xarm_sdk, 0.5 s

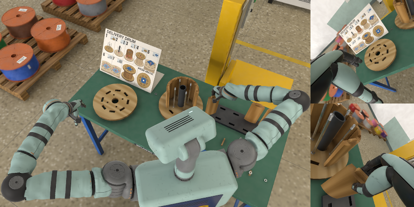R 474 -321 192, -1 -1 -100, 100 4 -1, 15, tips 13 26 104, 17 53 105, 4 54 104. L 398 379 346, 0 0 -100, -94 34 0, 81, tips 13 10 103, 18 -89 104, 3 -90 105. Base. Camera -258 133 1289, 57 -9 -82, -18 -98 -1
right.set_servo_cartesian([474.5, -320.6, 191.7, -179.6, 0.4, 92.1])
right.set_gripper_position(155)
right.move_thumb(13.1, 26.4, 103.9)
right.move_index(17.3, 53.3, 105.0)
right.move_middle(4.0, 54.0, 104.5)
left.set_servo_cartesian([398.2, 379.1, 346.2, -179.9, 0.0, -109.8])
left.set_gripper_position(850)
left.move_thumb(12.7, 10.3, 103.3)
left.move_index(17.8, -89.0, 104.3)
left.move_middle(3.4, -89.5, 105.2)
base.move(0.0, 0.0, 0.0)

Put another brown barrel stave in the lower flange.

right.set_servo_cartesian([500.2, -231.3, 188.3, -179.8, 0.1, 115.9])
right.set_gripper_position(0)
right.move_thumb(14.9, 43.5, 97.7)
right.move_index(16.9, 41.2, 101.0)
right.move_middle(4.2, 48.3, 102.4)
left.set_servo_cartesian([398.2, 379.4, 346.2, -179.9, 0.0, -109.8])
base.move(0.1, 0.1, 0.0)
